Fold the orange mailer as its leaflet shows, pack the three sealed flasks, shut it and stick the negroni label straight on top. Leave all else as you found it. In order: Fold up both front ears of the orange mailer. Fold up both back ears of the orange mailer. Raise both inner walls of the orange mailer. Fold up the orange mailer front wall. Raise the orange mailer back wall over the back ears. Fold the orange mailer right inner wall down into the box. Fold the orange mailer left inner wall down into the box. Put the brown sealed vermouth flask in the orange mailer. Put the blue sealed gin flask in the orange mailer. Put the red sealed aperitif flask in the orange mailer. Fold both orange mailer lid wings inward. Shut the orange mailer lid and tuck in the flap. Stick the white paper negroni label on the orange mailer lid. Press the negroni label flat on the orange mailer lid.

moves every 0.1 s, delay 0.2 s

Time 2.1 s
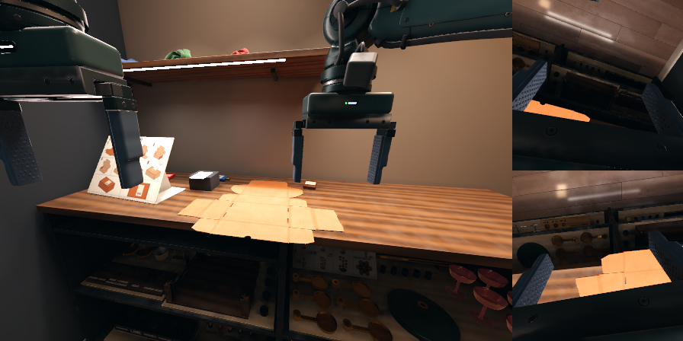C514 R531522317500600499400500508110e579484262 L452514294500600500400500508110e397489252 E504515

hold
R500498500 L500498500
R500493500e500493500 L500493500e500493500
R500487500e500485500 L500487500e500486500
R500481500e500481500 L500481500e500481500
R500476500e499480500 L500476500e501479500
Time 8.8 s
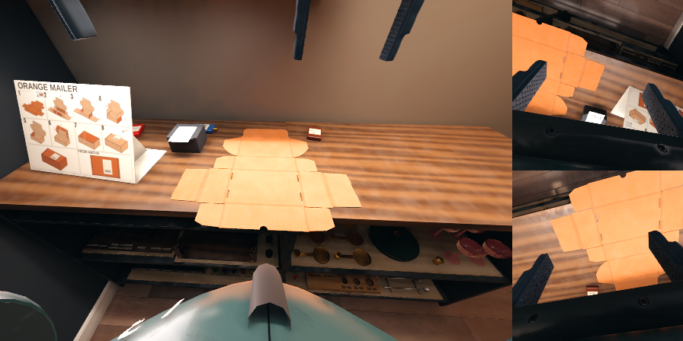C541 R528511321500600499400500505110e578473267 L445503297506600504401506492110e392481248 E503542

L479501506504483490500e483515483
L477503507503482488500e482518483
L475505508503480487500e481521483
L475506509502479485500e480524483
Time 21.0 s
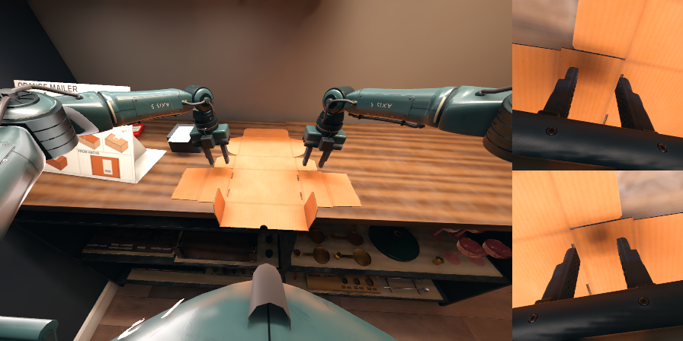C541 R548597366489599500599510495044e588527301 L464598371511599499599489495044e418532310 E503542

R502501504
L500500500
hold
R500502500 L501501501
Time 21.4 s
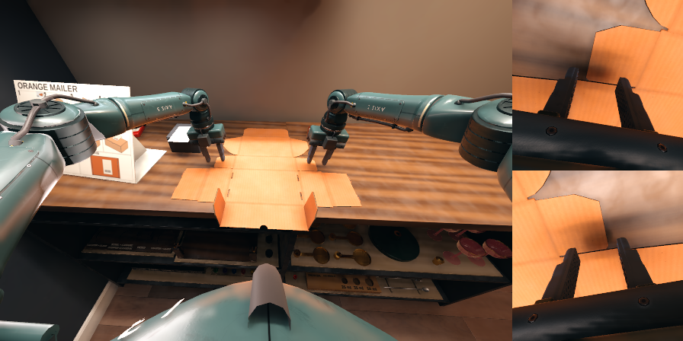C541 R551599371489599500599511495044e586529302 L461600376511599499599489495044e420534311 E503542

R499509502 L502507502
R497517504 L503514503
R496517504 L504515503
R495512501 L505511501
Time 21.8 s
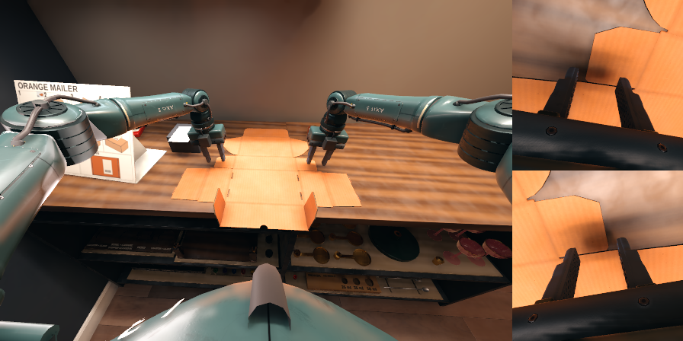C541 R551603372489599500599511495044e585532303 L462603377511599499599489495044e421536312 E503542

R493505500 L507506499
R492502500 L508503499
R492501501 L510503499
R493501501 L509503499
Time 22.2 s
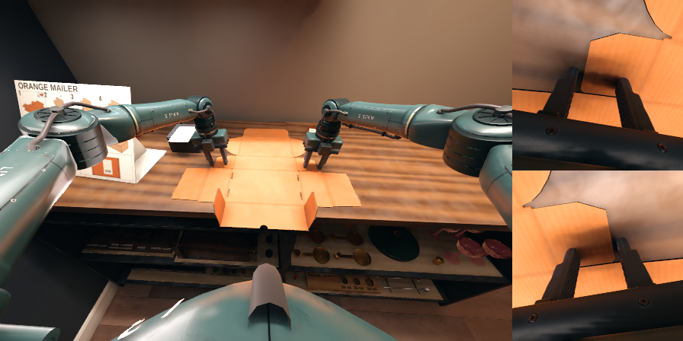C541 R549606372490599501599510495044e583533304 L464605377510599500599490495045e424537312 E503542

L507502499
R495499501 L507501499
R495496501500500502500 L507497499
R494492500500500504500 L507493499500501496500
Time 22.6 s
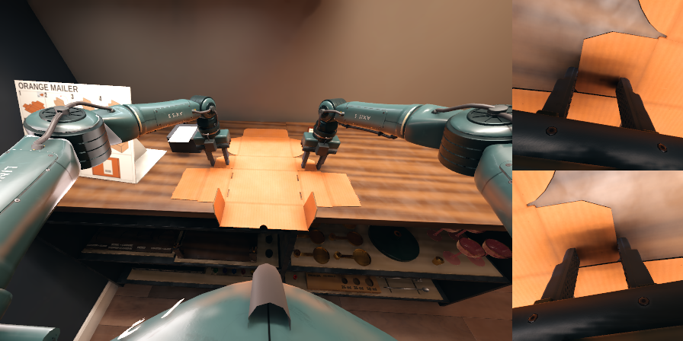C541 R548606372491600500599509495045e582533305 L465605377509600500599491495045e424537313 E503542

R493487499500500505500 L508487499500501494500
R491483499501499506500 L510483499500501493500
R488480500501499508500 L513480499499500492500
R484478501500500511500 L516478498499500490500
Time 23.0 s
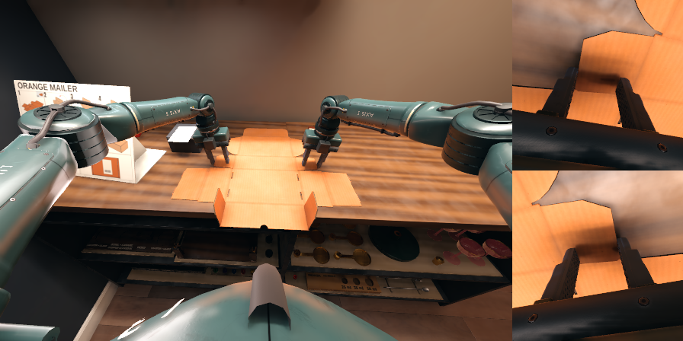C541 R548602372488599501599512494045e584531304 L465602377513599499599487495046e422536312 E503542

R480479501500500513500 L520478498499501487500
R476482501501499513500 L524481498499501486500
R473485501501499514500 L527485498499501486500
R472490501500499516500 L528489498499501485500
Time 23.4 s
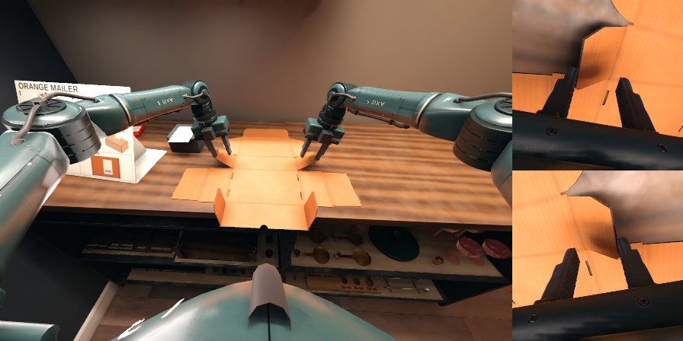C541 R543592373474597502596526494045e586529303 L470592377526597499596474495045e421533312 E503542

R472496501500500516500 L528495498499500484500
R472502502500500514500e499509501 L527501498498500485500
R475509501500500509500 L524508498498500491500
R479515501 L521514498
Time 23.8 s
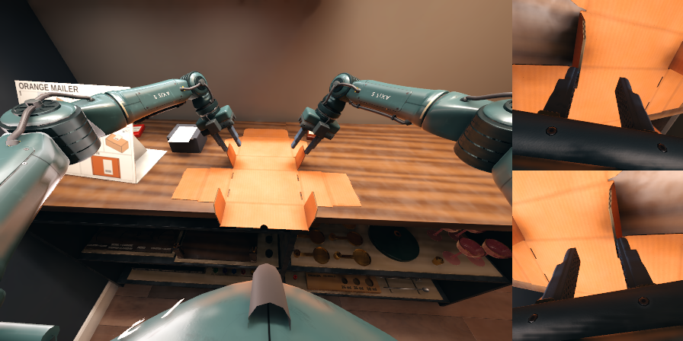C541 R532585373455589503589545495043e586531303 L481586377545589498589455495044e421536312 E503542

R484521501 L517520498
R486516502 L515517500
R489516501 L511517499
R491518501 L509517499
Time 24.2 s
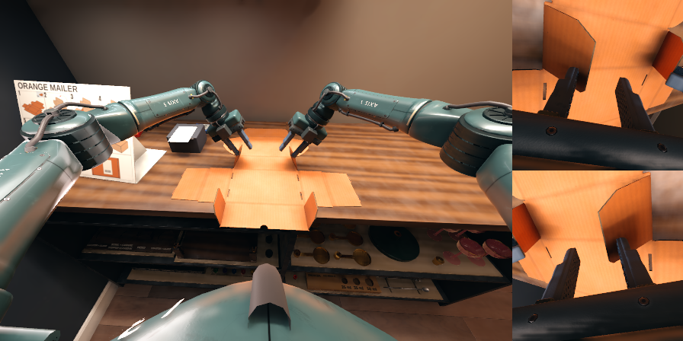C541 R522592373450587503587550495044e582535304 L490592375550587497587450496044e425540312 E503542

R494516501 L506516500
R497512500 L504512500
R499508500 L502508500
R499504500500500499500 L501504500500500501500
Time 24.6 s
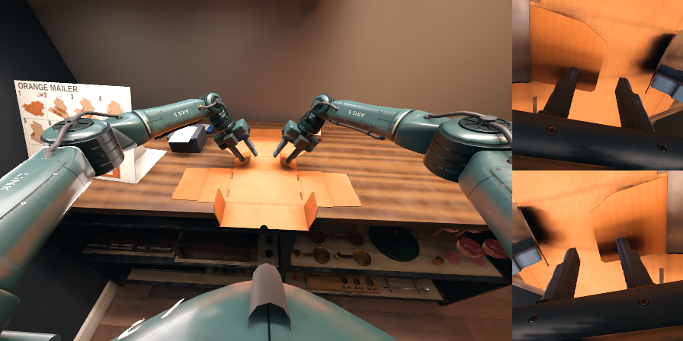C541 R519598373450587503587550495044e580539305 L493598375550587497587450495044e427543313 E503542

R500492498500500492500 L500492498501500508500
R501478495499500485500 L498479495501500515500
R502471491499500482500 L497472491501500518500
R505473486499500481500 L494473486501500518500e508467500
